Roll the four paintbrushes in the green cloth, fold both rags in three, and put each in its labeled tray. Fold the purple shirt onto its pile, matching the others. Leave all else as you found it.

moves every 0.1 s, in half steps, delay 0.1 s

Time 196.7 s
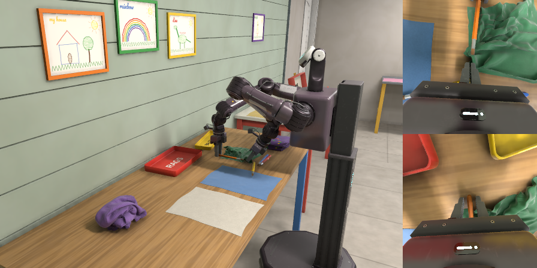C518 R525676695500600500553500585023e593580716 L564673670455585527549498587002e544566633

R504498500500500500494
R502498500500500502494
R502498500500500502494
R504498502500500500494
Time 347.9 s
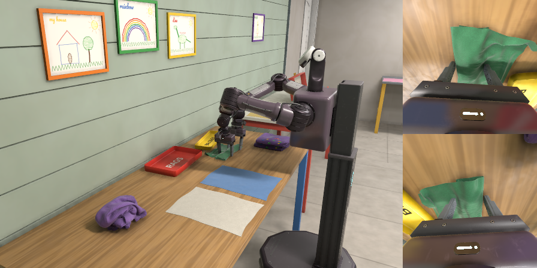C518 R550676722492599486585500448065e621578756 L536676698509599513415501552065e536577620

R502498498500500500497 L502498498500500500497
L502498498500500500497
R502498500500500500497
hold
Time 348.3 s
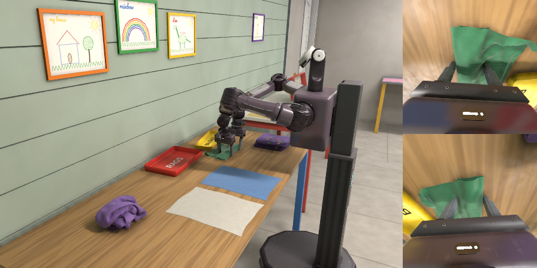C518 R550676722492599486585500448059e621578756 L536676698509599513415501552065e536577620

R502498500502500500497 L500500498500500500497
hold
R502498498500500500497
hold
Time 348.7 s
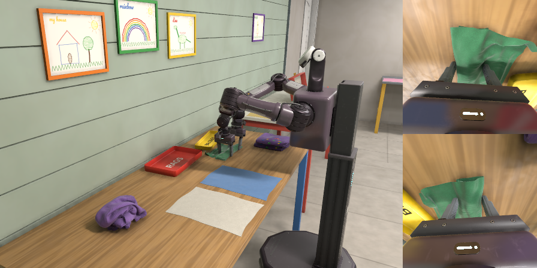C518 R550676722492599487585500448053e621578756 L536676698509599513415501552064e536577620

R502500498500500500497
L502498500500500500497
R500498498500500500497
L502498498500500500497
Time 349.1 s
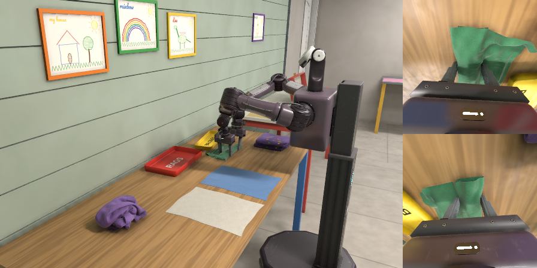C518 R550676722492599487585500448047e621578756 L536676698509599513415501552056e536577620

R502498500500500500497
L502498498502500502497
R502500498500500500497
L502498498500500500497
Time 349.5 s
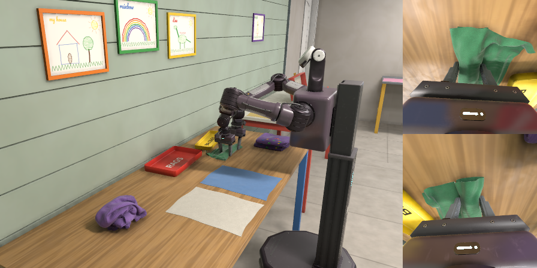C518 R550676722492599487585500448042e621578756 L536676698508599514415500552050e536577620

R502498498500500500497
R502498500 L502500500500500500497
R502498500500500500497
L502498498500500500497
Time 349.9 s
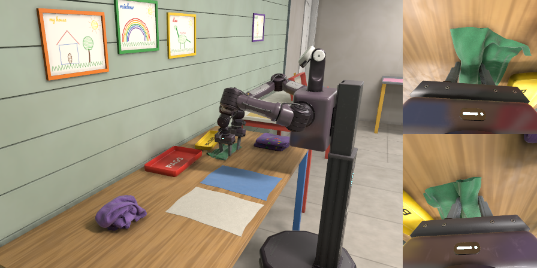C518 R550676722492599486585500448036e621578756 L536676698508599513415500552044e536577620

R502498498500500500497
L500498498500500500497
R502500498500500500497
L502500498500500500497
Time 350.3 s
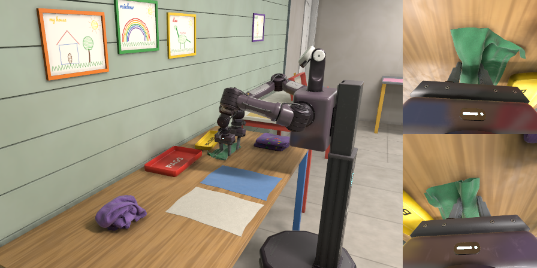C518 R550676722492599486585500448030e621578756 L536676698509599513415500552038e536577620

hold
R500498500 L502498500500500500497
hold
L502498498500500500497
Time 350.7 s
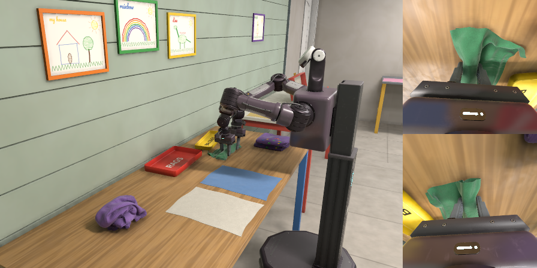C518 R550676722492599486585499448030e621578756 L536676698509599513415501552032e536577620

hold
hold
L500500500
R500498500 L498500500
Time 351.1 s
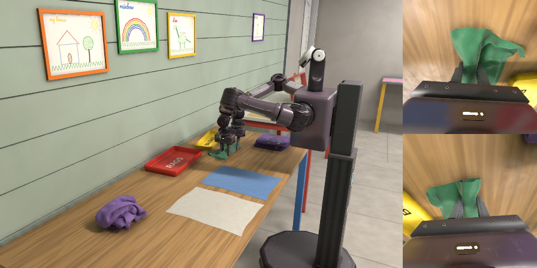C518 R550676722492599486585499448030e621578756 L536676698509599513415501552029e536577620

R498498500 L498498500
R498500500 L498498500
R498500500 L498498502
R498498502 L498500502
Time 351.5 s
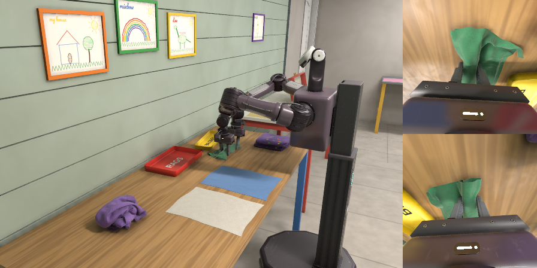C518 R550676723492599486585499448030e620578756 L535676698509599513415501552029e536577620

hold
R498498500 L498498500
R498498500 L498498500
R498500500 L498498500
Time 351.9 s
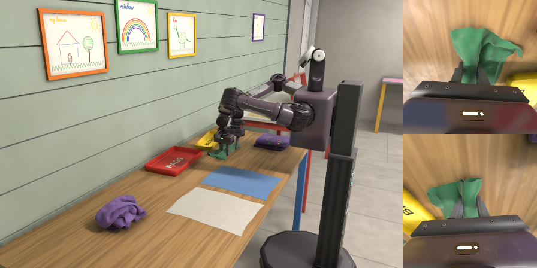C518 R549676723492599486585499448030e620578756 L535676699509599513415501552029e536577621

R500500500 L498498500
R500498500
R500498500 L500500500
R500498500
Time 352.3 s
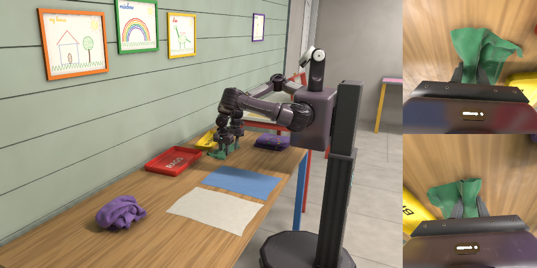C518 R548676723492599486585499448030e620578755 L534676699509599513415501552029e536577621

hold
hold
hold
hold
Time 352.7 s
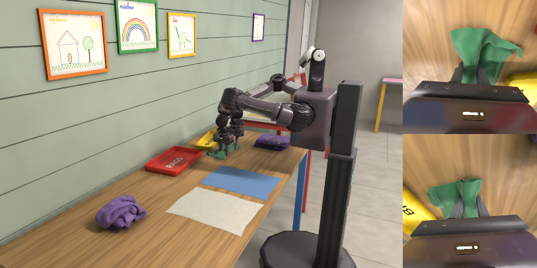C518 R548676723492599486585499448030e620578755 L534676699509599513415501552029e536577621

hold
hold
hold
hold
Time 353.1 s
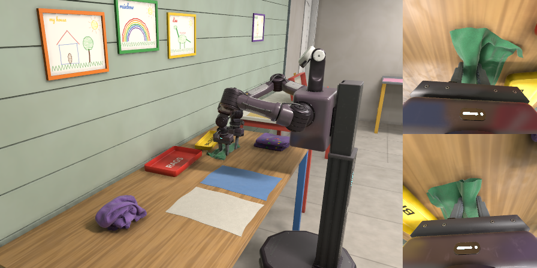C518 R548676723492599486585499448030e620578755 L534676699509599513415501552029e536577621

hold
hold
hold
hold
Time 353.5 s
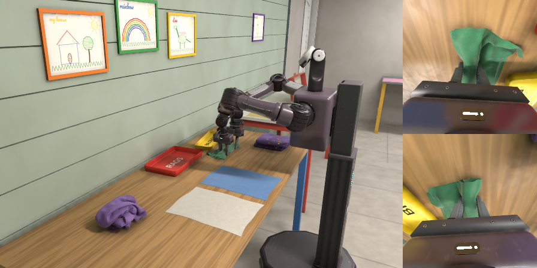C518 R548676723492599486585499448030e620578755 L534676699509599513415501552029e536577621

R502500500500500500497 L500498498500500500497
R502500500500500502508 L500498498500500500496
R502498498 L502498500500500502508
L502498500
R502498498502500500497 L502498500502500500508
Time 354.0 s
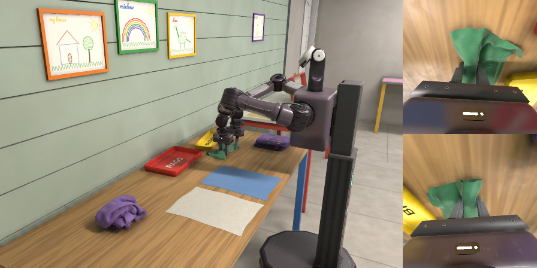C518 R548676724492599486585500448028e620579756 L534676699508599513415500552028e536577621

L502498498
L502498498
R502500498500498500508
hold
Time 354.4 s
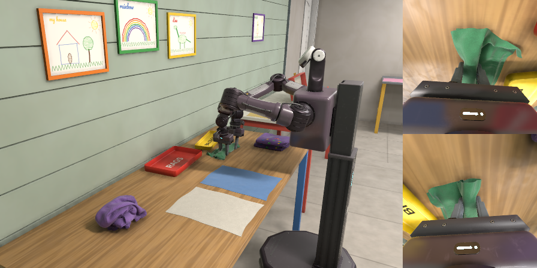C518 R548676723492599487585500448027e620578756 L534676699508599514415500552028e536577621

R502500498500500500497
hold
R500500498500500500496
R500500500500500500508
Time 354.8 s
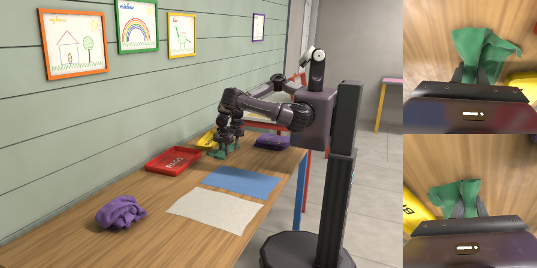C518 R548676723492599487586501448027e620578756 L534676699508599514415500552028e536577621

R502500500500500500508 L502498498500500502500
R502500500500500500508
R502500500500500500508 L500500498500500500508
R502500498500500500508
